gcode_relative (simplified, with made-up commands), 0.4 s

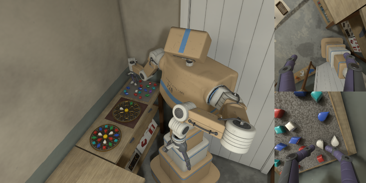R 10 -713 807, -1 0 -100, 7 -100 0, 27, tips 0 -22 146, 0 21 146. L 313 263 1110, 0 0 -100, 0 -100 0, 126, tips 0 75 146, 0 -74 147. Base. Camera 662 647 2001, -33 -68 -66, -84 52 -12

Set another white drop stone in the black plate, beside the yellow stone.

T1 G91 G1 X1.0 Y0.7 Z-18.8 A-0.2 B-0.4 C0.5 S26.0
T1 M100 (thumb) 0.0 2.0 0.0
T1 M100 (index) 0.0 -1.8 0.0
